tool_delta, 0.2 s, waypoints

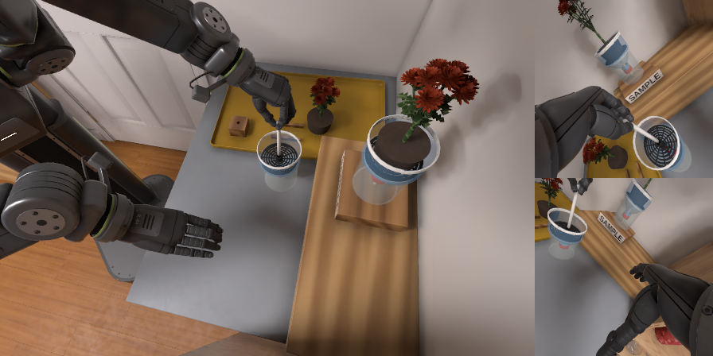R -177 454 128, -1 100 3, 100 1 -8, 81, tips 13 -28 92, 18 106 93, 3 107 94, -10 107 91, -25 103 73. L -7 432 341, 11 99 -6, -96 12 24, 0, tips 13 -33 104, 20 -43 105, 6 -46 105, -8 -35 50, -18 -34 46. Base. Camera 680, -6 89 45, 100 6 0

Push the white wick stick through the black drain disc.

R500500500500500500500t500500500i500500500m500500500r500500500l500500500 L500501507t500495498i499502499m500504498r500500500l500500500 B500500500
